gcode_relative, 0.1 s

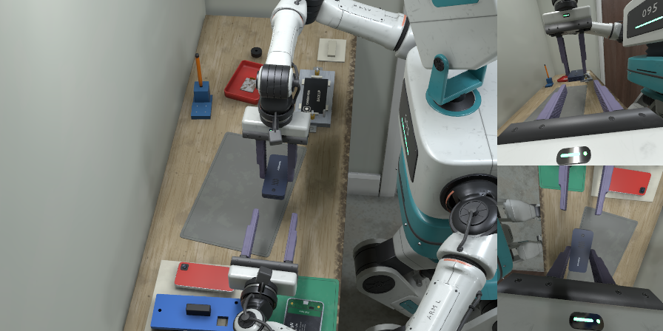R 402 -14 137, 0 0 -100, 98 -19 0, 47. L 409 90 113, -17 -98 0, -98 17 0, 67. Base. Camera 414 1107 1428, 3 -66 -75, -100 0 -4

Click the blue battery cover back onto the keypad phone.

T1 G91 G1 X9.4 Y-15.0 Z-7.2 A0.0 B0.1 C-1.0 S39.2
